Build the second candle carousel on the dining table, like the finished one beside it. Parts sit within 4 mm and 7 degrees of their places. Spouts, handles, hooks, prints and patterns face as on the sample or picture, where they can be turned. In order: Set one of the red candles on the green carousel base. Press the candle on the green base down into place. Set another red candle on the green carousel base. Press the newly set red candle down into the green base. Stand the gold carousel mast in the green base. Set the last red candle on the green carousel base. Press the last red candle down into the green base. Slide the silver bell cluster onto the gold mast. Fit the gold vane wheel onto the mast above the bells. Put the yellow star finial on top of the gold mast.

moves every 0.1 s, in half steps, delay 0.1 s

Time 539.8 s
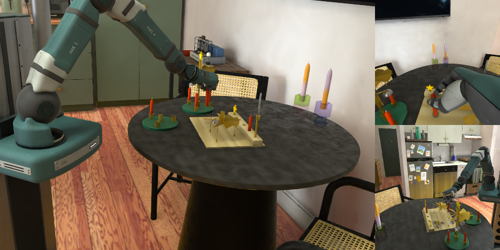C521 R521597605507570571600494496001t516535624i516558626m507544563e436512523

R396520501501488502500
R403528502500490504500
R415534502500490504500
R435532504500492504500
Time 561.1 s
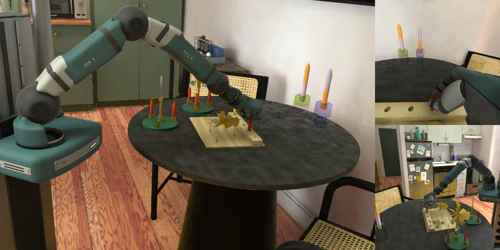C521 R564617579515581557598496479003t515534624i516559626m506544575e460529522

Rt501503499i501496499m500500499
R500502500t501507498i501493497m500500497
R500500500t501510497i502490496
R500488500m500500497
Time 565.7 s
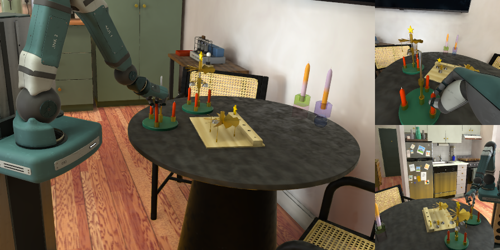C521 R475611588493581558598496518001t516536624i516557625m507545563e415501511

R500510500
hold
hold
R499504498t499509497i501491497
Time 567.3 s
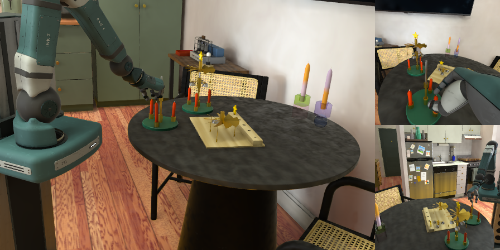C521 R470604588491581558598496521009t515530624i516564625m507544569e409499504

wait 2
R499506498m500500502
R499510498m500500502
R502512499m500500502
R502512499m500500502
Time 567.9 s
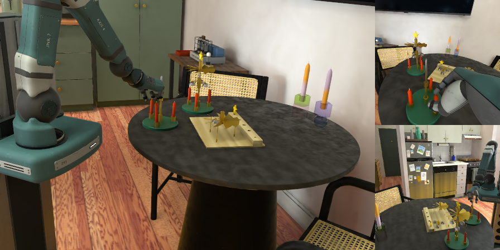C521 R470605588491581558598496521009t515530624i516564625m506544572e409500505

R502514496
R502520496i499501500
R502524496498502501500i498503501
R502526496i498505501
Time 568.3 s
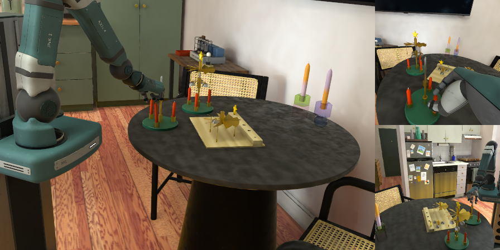C521 R471607588492581558598495521007t515530624i517560624m506544574e411500506

R501530497i497508502
R499534498i497511503
R497534499i496513504
R497540499i496516504
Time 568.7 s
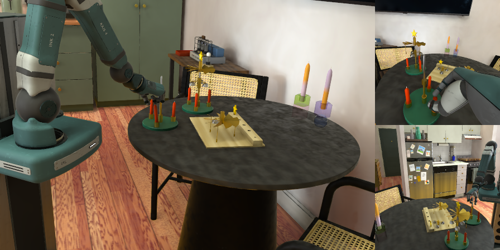C521 R472608587493580559598494520005t515530624i517556622m506544574e412500508

R497546499496500505500i495518505
R496552498i494520505
R496546500i494518504
R493552497i494519504
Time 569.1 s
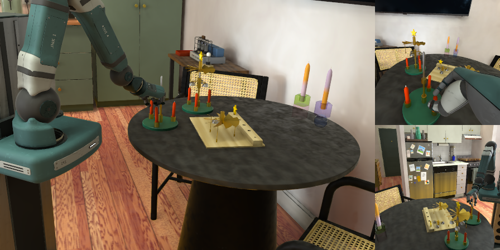C521 R472610587494580560598493520006t515530624i517559624m506544574e414501510

Ri494520503
R505504504500500500500i493519503
Ri493519502
Ri497506500
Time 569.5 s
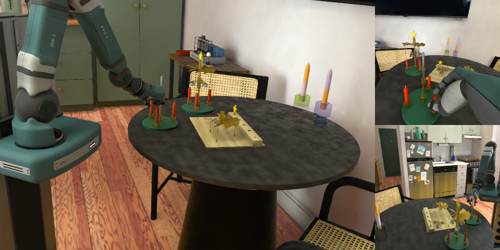C521 R472610587496579561598490520012t515530624i514569627m506544574e414501509

Ri501490498
Ri502487498
Ri502489498
R500498500
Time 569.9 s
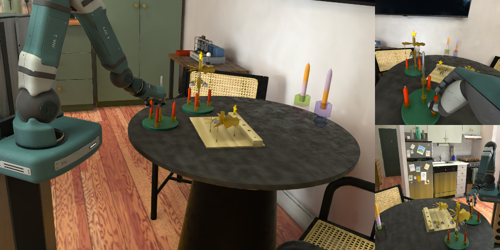C521 R473611588495579561598491520012t515530624i514570626m506544574e415501510

R499496498
R499496498
R500494500
R502486499
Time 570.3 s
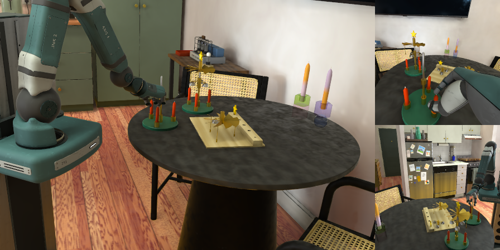C521 R473610588495579561598491519009t515530624i515565625m506544574e414501510

R501472495
R507464484500504500500
R517468469500508500500
R519480465500510500500
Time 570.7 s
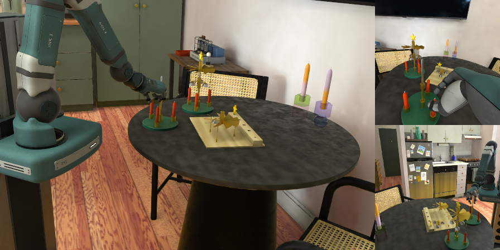C521 R474605586496579561598491518009t515530624i515565625m506544574e410500505

R515494470500508500500
R510502482
R505502492
hold
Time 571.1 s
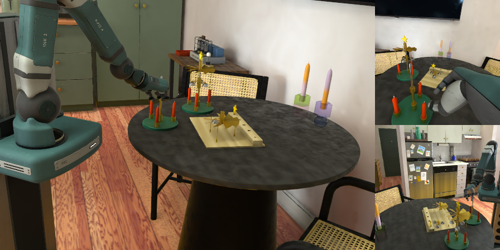C521 R477602580499579561599491513009t515530624i515565625m506544574e408499501

hold
R500502500t500498500i500502500
R499508503
R498516508500498500500
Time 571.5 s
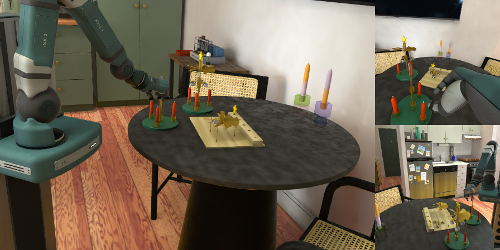C521 R477603580499579561599491513010t515529624i516565625m506544574e408499501

R494524513500496500500
R492530518500496500500
R492532521500496500500
R494530522500496500500
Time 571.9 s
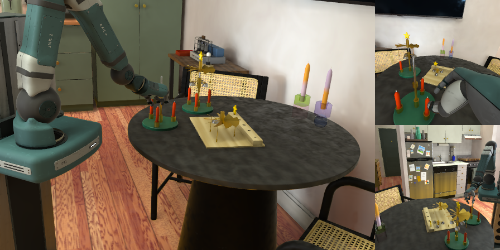C521 R476608583497579561598491515012t515528624i516566625m506544574e412500506

R499524517500496500500
R498514513
R499506505
hold
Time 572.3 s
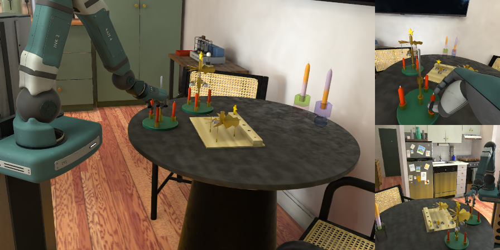C521 R475613587496579561598491518012t515528624i516566625m506544574e416502512

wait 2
Rt501504500i500496500
hold
Rt500504500i500496500
Rt500503500i500496500
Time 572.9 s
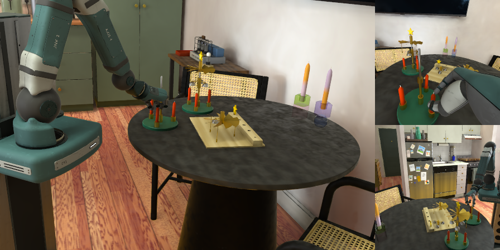C521 R475613587496579561598491518008t515530624i516564625m506544574e417502512

Ri500495500
Rt500503501i499500500
Ri500501500
Rt500504500
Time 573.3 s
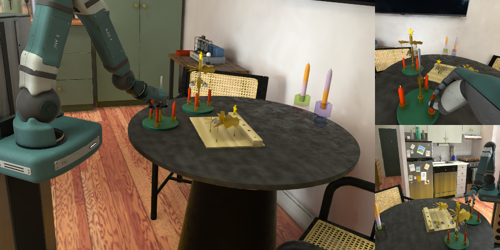C521 R475613587496579561598491518004t515533624i515561626m506544574e417502512

Rt500505500
Rt500506500
hold
Rt500505500
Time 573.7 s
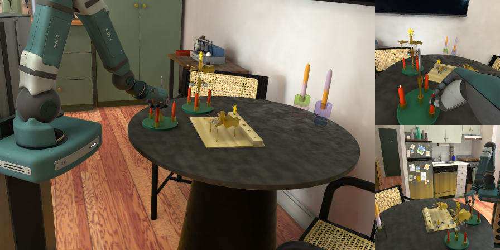C521 R475613587496579561598491518000t515538625i516562626m506544574e417502512

Rt500503499i500495499
Rt500505497i501492498m500500497
Rt500503498i501494498
R499502503t500504498i501493498m500500497
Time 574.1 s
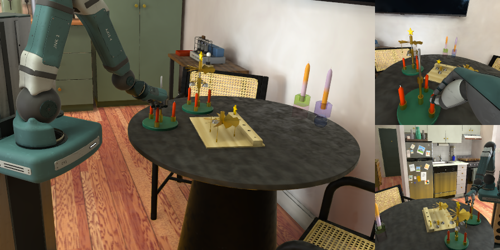C521 R475613587496579561598491518000t516541624i516561625m506544573e417502512

Rt500504499m500500497
R500502504t500505499m500500497
Rt500506498i501493498m500500497
R502504503m500500497
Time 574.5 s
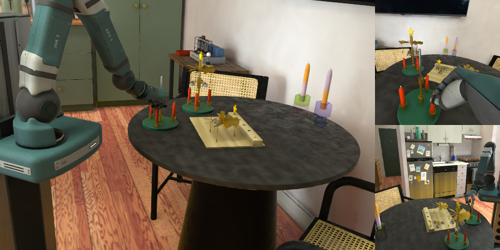C521 R475613587496579561598491518000t515541624i516559625m506544569e417502512

Rm500500497
R502506503i501494499
Rm500500499
hold
hold
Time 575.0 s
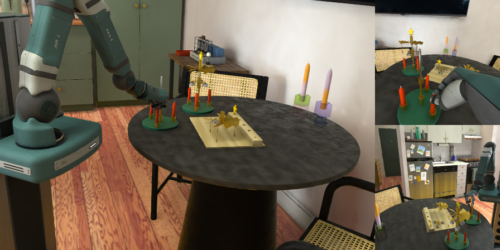C521 R475613588496579561598491518000t516541624i516559626m506544566e417502513

R501504502t500504499i500496499
R501500502t500501500i500499500
R502498503t500499500i500501500
R501494502t500497500i500503500
R497482502500498500500t501495500i500505500
R490472499t500490500i499506500m500499503
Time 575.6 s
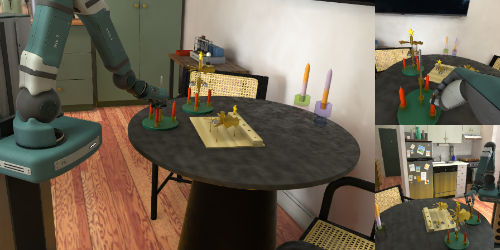C521 R475612588496579561598491518000t515539624i516560626m506544566e417502512

R482476497500498500500i500503500m500499505
R478488499500496500500i499501500m500500505
R486498499t500498500i500499500m500500505
Rm500500502
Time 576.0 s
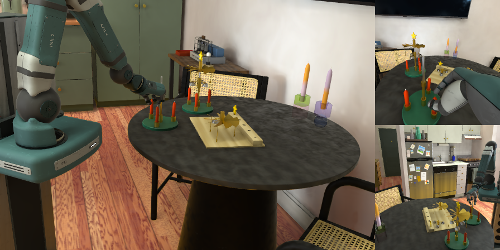C521 R472608587495579561598491520009t515530624i516565626m506543570e412500508

R498498501m500500502
Rm500500502
R500500500
R500506500
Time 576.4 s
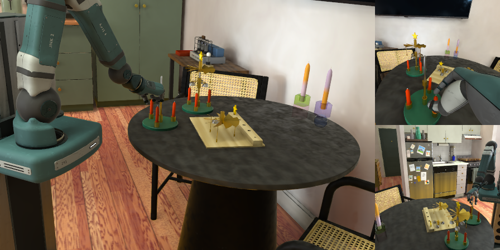C521 R471608587494579561598491520009t515529624i516564626m507543573e412500507

R498510501
R500510500
R501510497
hold
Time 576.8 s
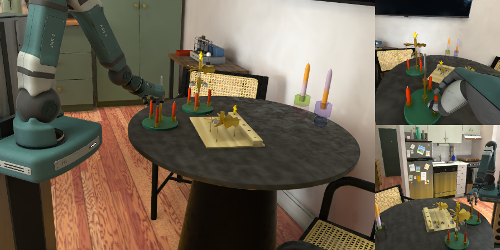C521 R471609588494579561598491520009t515529624i516564626m507543574e413501508

R499504498
R499508498
R499516498i499500500
R499522498
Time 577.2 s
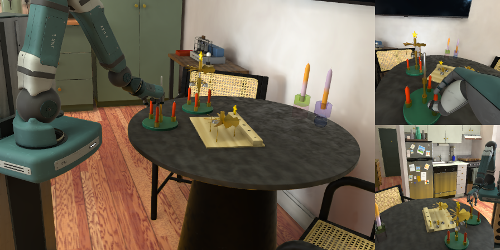C521 R471610587495579561598491520009t515529624i516564626m507543574e413501509

R497528499i498501500
R497534499
R497540499
R495546499i497504501
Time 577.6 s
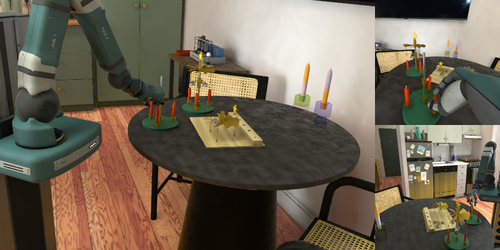C521 R472610587497578563597488520008t515529624i517561624m507543574e415501511

R493550500i496506502
R493550500i496509503
Ri495510504
Ri495512504
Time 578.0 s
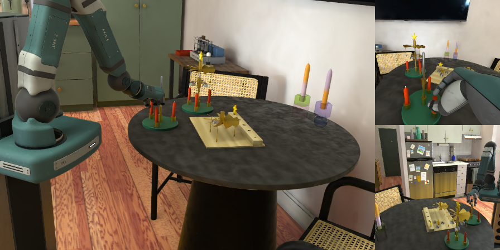C521 R472611587498577564597487520006t515529624i517558623m507543574e416502512

Ri494513504
R493546500i493514504
R494526501i493515504
R496504500i492516503
R498502501i493513502
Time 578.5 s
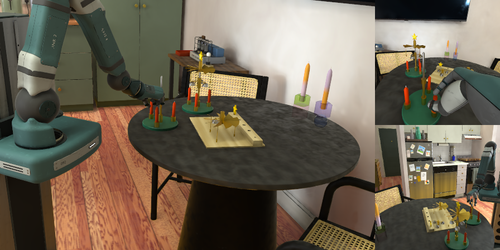C521 R472610587497578563597488520008t515530624i516562625m507543574e415501510

R500496500i496505500
R499486491499502503500i499496499
R503476482498504501500i501491498
R509472483492500498500i501491498
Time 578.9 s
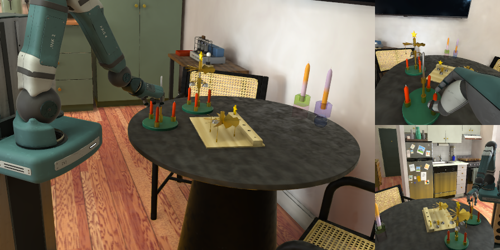C521 R472609586495579561598491519014t515529624i514574627m507543574e412501508

R513468490486494497500i501494499
R517470501482488492500
R522474513478484490500
R524484521476480491500
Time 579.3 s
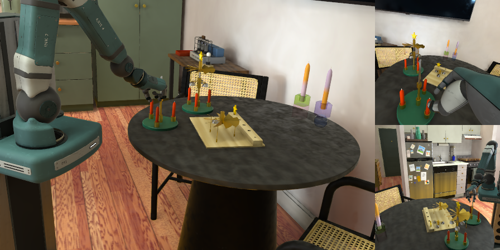C521 R474603584496585553597490524010t515529624i515565626m507543574e408499502

R524490528474478492500
R525496534476478491500
R525502539478476490500
R525506541478476490500
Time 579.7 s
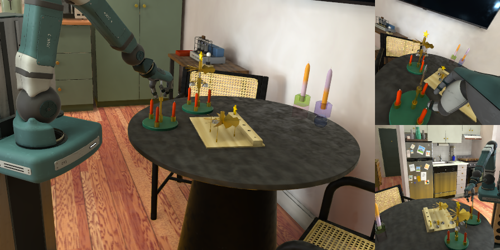C521 R479601589495593536591490541009t515529624i515565626m507543574e411500506

R525508541479476492500
R523512542482478492500
R521514539486480492500
R517514532489484493500
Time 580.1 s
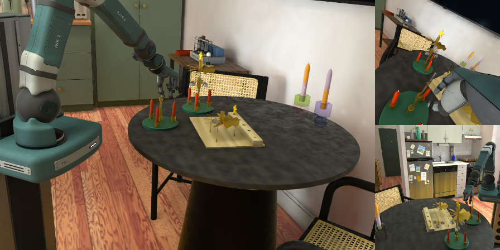C521 R485603597496598519581492558009t515529624i515565626m507543574e418503514

R510512524492488495500
R505510513496494498500
R502508503499498498500
R500506500
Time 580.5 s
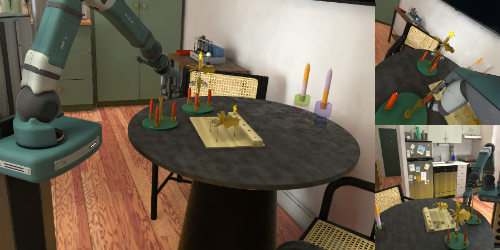C521 R488606603498599512575494566009t515529624i515565626m507543574e422505519

hold
hold
hold
R500498500
R500496500
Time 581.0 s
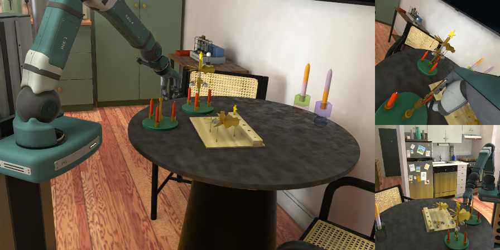C521 R488606603498599512574493566009t515529624i515565626m507543574e422506520

R500494500
hold
R500504500
R499510498
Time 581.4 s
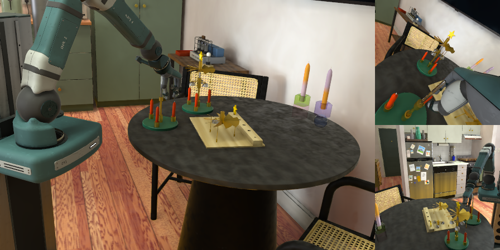C521 R488606603498599512574493566009t515529624i515565626m507543574e422505520

R499510498
hold
hold
hold
R500504500
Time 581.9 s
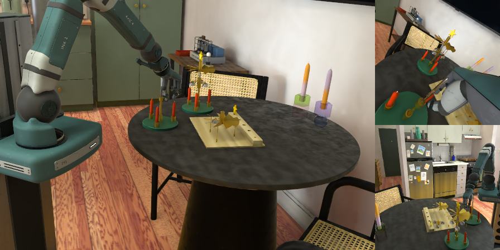C521 R488607602498599512574493566009t515529624i515565626m507543574e423506520

R500510500
R501512502
R500510504
R500506504
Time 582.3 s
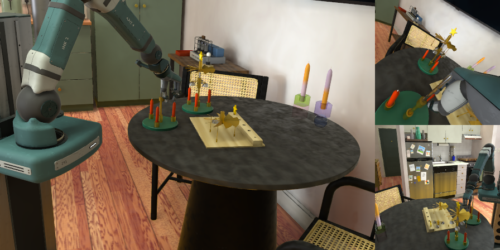C521 R488609603498599512574493566009t515529624i515565626m507543574e423506521

R501504502
R500508500
R500514500
R499520498498500501500
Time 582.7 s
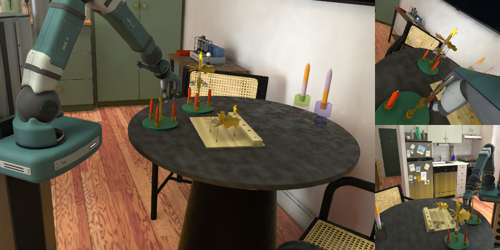C521 R488610603498599513574493566009t515529624i515563625m507543574e424507522

R497526499
R496534498
R496540498i499503501
R497546495i499505501
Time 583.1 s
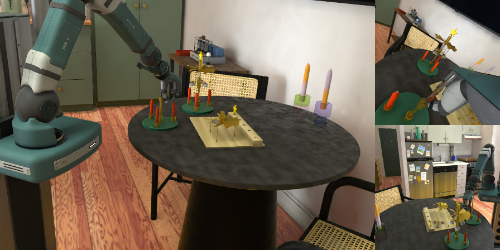C521 R488610604500599514574490566007t515529624i516561624m507543574e424507522

R497550495i499506502
R494550494i499508503
R494548494i498510504
Ri498512504
Ri497513505
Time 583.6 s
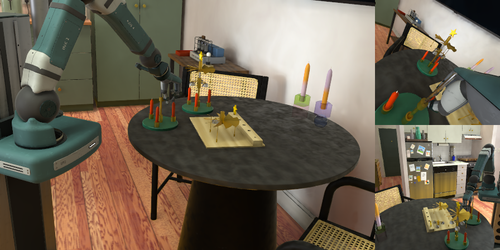C521 R488611604501599515574489566006t515530624i516558622m507543574e425507523

R494544494t500498500i498514504
R494524494i497515505
R497506495i497517504
R500502496i497515503
R502502496
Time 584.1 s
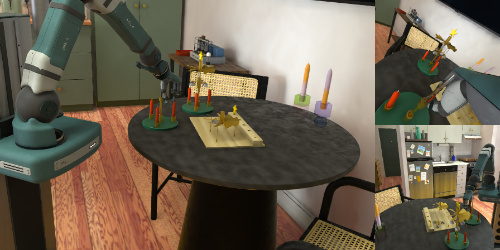C521 R488610603499599514574492567012t515528624i515567626m507543574e424507522

R506490494498502501500i500502500
R510484489500504500500i501494499
R519486489503508501500i501492499
R527490491505512501500i501492499
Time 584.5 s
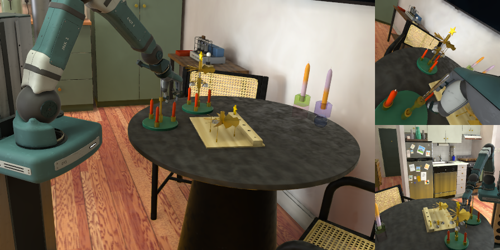C521 R489609602498599512575493565016t515528624i514575627m507543574e424506521

R541494490509518504500i501494499
R554496489515524505500
R563498488516528504500
R570500489517528506500
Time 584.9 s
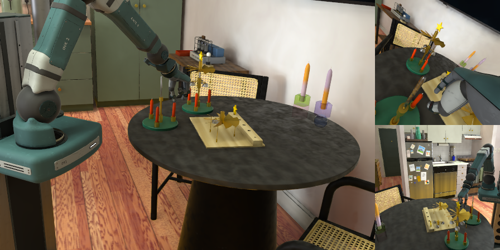C521 R497607600498598520583491554012t515528624i515567626m507543574e426507520

R572504492519528505500
R573510494520528507500
R574514495520528507500
R574516500520528507500
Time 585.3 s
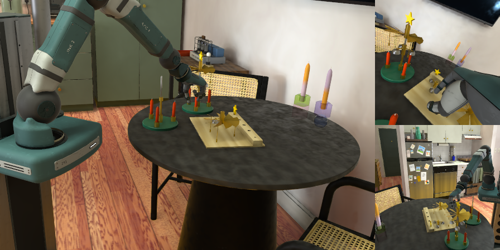C521 R513607600499594534594489534012t515528624i515566626m507543574e433510523

R576522503520528507500
R577526505521526508500
R575530509520524507500
R567530511520522507500
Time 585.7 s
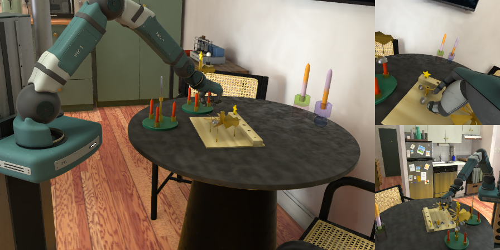C521 R529612601501588548599492512012t515528624i515566626m507543574e443518527

R553530510516518507500
R538524510512512505500
R524516509
R511512507
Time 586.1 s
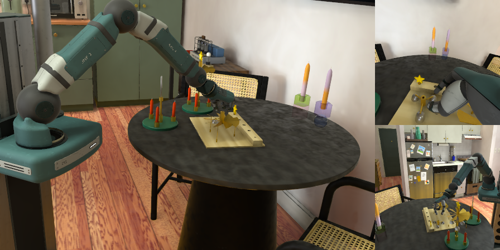C521 R541618605504582557600497498012t515528624i515566626m507543574e452526531

hold
hold
hold
hold
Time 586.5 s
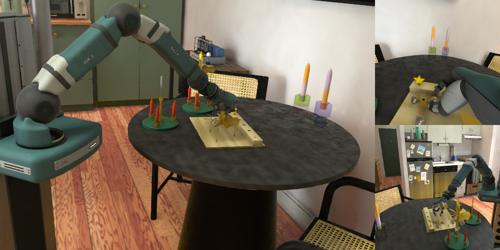C521 R543619606504581558600497497012t515528624i515566626m507543574e453528532

R501510509
R501520521500498500500
R500528528500496500500
R501530530
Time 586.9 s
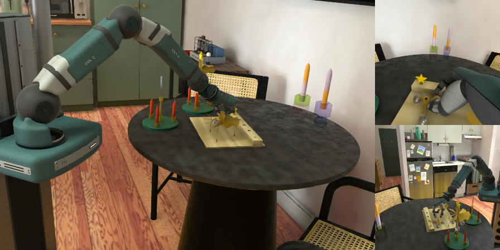C521 R543622609503581558600497499012t515528624i515566626m507543574e454530533

R500524523500498500500
R501514513
R499506505
hold
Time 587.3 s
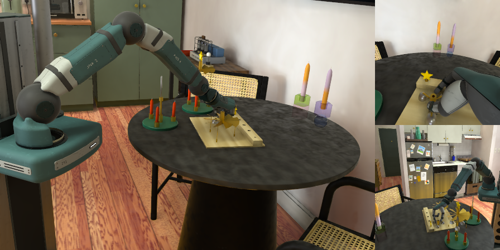C521 R543627613502581558600497500012t515528624i515566626m507543574e456535536

R500500500500500500500
hold
Rt500504500i500493500
hold
Rt500504500i501493499
Rt500504500i501493499
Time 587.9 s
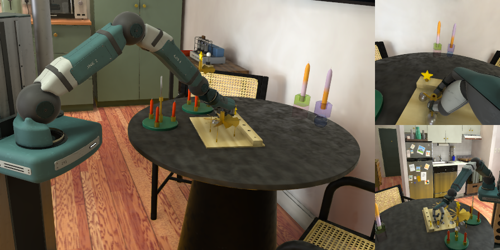C521 R543627613502581558600497500007t515530624i515562626m507543574e456535536

R500498500t500499500i500498500
Rt500504499i500495499m500500499
Rt500508497i501492497m500500497
Rt501511497i502489496
R500498500m500500497
